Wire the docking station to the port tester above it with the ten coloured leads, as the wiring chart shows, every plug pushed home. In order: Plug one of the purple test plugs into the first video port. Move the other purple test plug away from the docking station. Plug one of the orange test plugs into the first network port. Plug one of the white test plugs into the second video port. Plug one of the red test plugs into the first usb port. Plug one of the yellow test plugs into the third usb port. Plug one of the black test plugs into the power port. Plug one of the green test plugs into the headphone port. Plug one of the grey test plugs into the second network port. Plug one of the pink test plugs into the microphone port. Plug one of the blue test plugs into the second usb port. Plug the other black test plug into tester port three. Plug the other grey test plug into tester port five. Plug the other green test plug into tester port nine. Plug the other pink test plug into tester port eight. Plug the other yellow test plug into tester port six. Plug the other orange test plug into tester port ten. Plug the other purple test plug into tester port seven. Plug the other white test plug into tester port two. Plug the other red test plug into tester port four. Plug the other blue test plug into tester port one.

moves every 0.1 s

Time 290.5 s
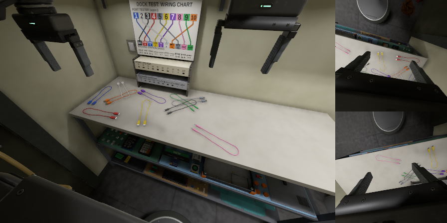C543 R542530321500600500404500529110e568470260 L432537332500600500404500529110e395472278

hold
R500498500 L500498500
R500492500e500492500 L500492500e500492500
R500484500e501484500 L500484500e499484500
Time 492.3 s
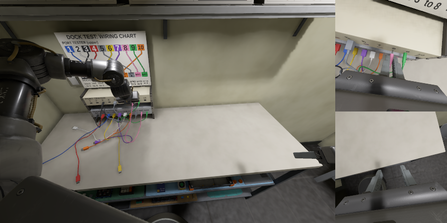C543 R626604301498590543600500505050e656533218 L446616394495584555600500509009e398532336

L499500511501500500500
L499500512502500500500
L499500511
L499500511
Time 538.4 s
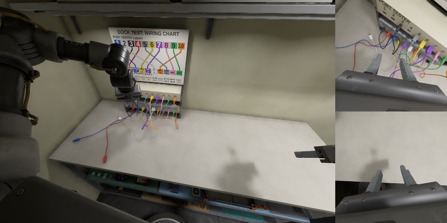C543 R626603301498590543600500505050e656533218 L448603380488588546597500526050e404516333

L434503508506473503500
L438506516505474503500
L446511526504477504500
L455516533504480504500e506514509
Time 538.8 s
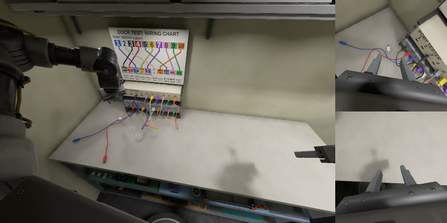C543 R626603301498590544600500505050e656533218 L423605387468584545581500558050e397521332

L467522534503484503500e513517513
L479527530502489502500e515520514
L488533519501494502500e513523513
L495536510
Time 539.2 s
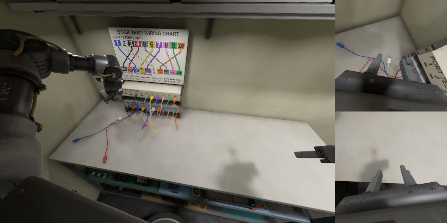C543 R626603301498590543600500505050e655533218 L412616398458581540570501571050e402528337

L498539504501499500500e502530508
L500540501e501532507
L500539500e500531505
L500539500e500532504
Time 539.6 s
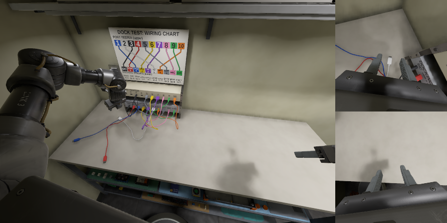C543 R626603301498590543600500505050e656533218 L412632399458581540569500572050e404541340

L500537500e499532502
L500534500e499531500
L500526500e499523501
L500519499
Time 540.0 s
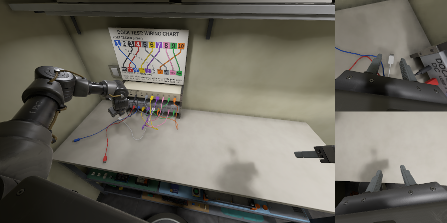C543 R626603301498590544600500505050e656533218 L412647399458581540569500572050e404553340

L500510499
L500504500
hold
L500500500
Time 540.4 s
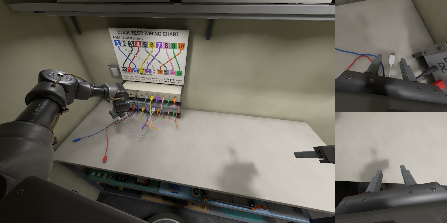C543 R626603301498590543600500505050e656533218 L412649399458581541569500572050e404555341

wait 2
L501504501500499500479
L501509502499498499500
L501515503498498498500
L502519504498497497500
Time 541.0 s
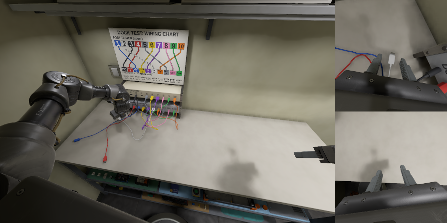C543 R626603301498590543600500505050e655533218 L412653400458582539568500574050e406558341

L502518503
L500515501499499499500
L500510500
L500506500
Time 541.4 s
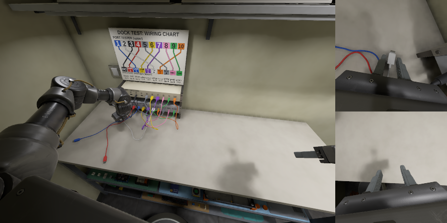C543 R626603301498590543600500505050e656533218 L412659401459584536566500575029e408562342

hold
L500501500
L500500500500500500471
hold
hold
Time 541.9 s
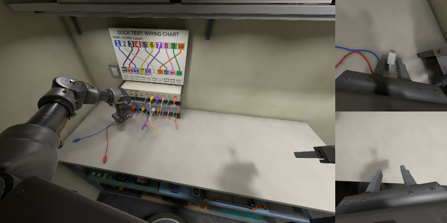C543 R626603301498590543600500505050e656533218 L412660401459584536566500575023e408563342

hold
hold
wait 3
L500497499
L500492499
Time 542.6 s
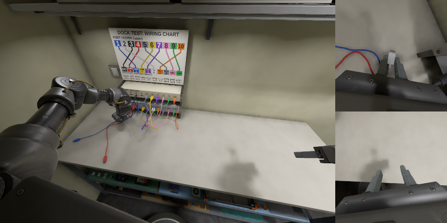C543 R626603301498590543600500505050e656533218 L413659401459584536566500575019e408562342

L501483497500502500500
L501475494500505500500
L502468491500508500500
L502463488500510500500e477472492
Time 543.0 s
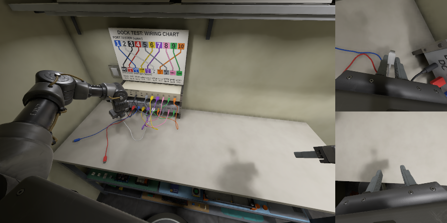C543 R626603301498590543600500505050e656533218 L413648398462584540572500569019e402556340

L504460488500513500500
L506457488499516500500
L511456490499520500500
L514456491500523500500
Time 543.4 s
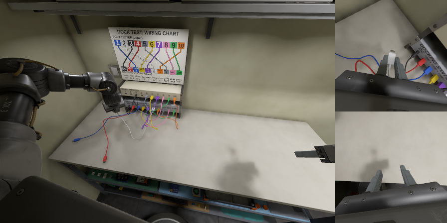C543 R626602301498590543600500505050e655533218 L417630393473584548587500549019e391543334

L516457493500525500500
L520458495500527500500e476481480
L525464500500529500500e483483484
L530471505500530500500e488489488
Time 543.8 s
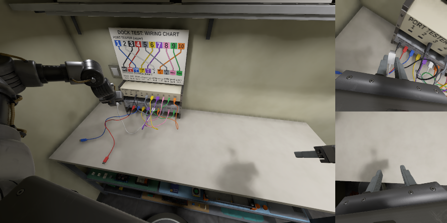C543 R626603301498590544600500505050e656533218 L426614392494583555599500511019e381536326

L531484512499527500500
L528495518500521499500
L520504523500514499500
L512508524500508500500
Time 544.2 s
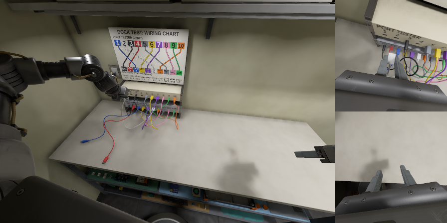C543 R626603301498590543600500505050e655533218 L436612400509584554599500484019e382535327

L506509520500503500500
L503507514
L502504508
L500501503
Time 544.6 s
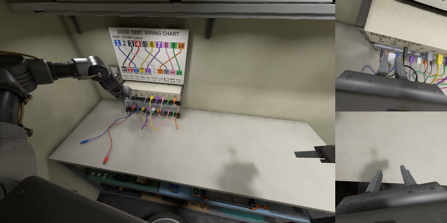C543 R626603301498590543600500505050e655533218 L437614405510584554598500482019e386537330

L500500501
hold
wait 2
L500500502
L500500505500501500500
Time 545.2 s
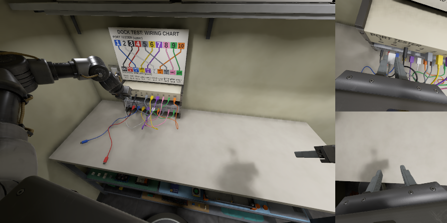C543 R626603301498590543600500505050e655533218 L437614406510584554598500482019e386537330

L501500509
L502500511501501500500
L502500511502501500500
L502500509
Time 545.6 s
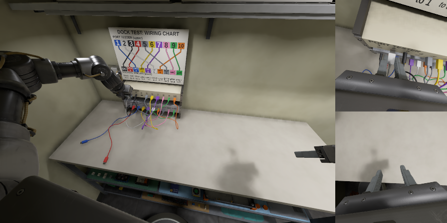C543 R626603301498590543600500505050e655533218 L438615410511583554598500481019e388538331

L501500507
L501500506501500499500
L501500506
hold
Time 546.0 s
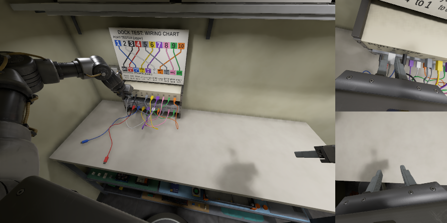C543 R626602302498590544600500505050e656533219 L438615411511583554598500480019e389538333

hold
L501500507
L501500508
L501500510
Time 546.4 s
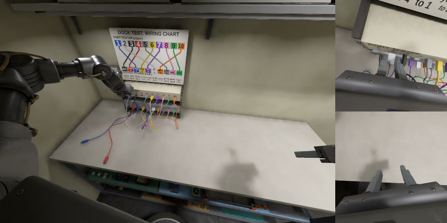C543 R626602302498590544600500505050e656533219 L438615412511584554598500480019e389538333

L502500511
hold
L501500507502500500500
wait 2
L501500505
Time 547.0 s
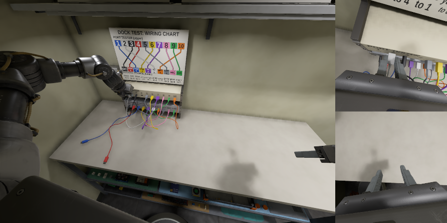C543 R626602302498590544600500505050e656533219 L439615413511583554598500480019e390538334

L500500503501500500500
L500500500500500500500
L500500498
L500500498
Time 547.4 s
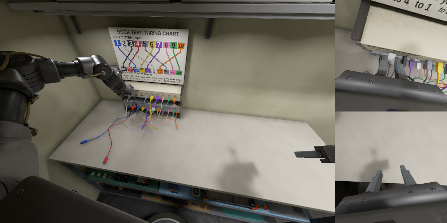C543 R626603301498590543600500505050e655533218 L438615412510583554598500481019e389538332

hold
L499500498499500500500
R500500500
hold
L499500498500500500510
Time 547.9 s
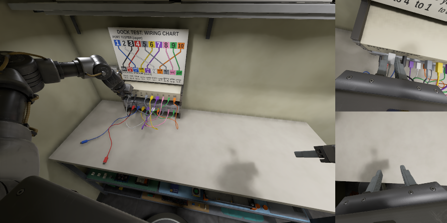C543 R626603301498590543600500505050e655533218 L438614412511583554598500481019e389538332

L500500499500500500509
hold
R500499499 L501499500
L501499500
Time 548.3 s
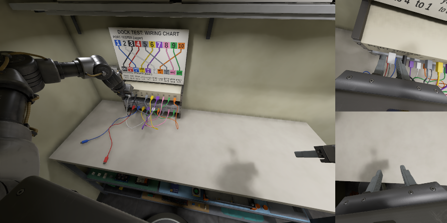C543 R626602301498590543600500505050e656533218 L439614412511583554598500481028e390538332

L500497497
L498492492
L497487485
L496482478e486488488
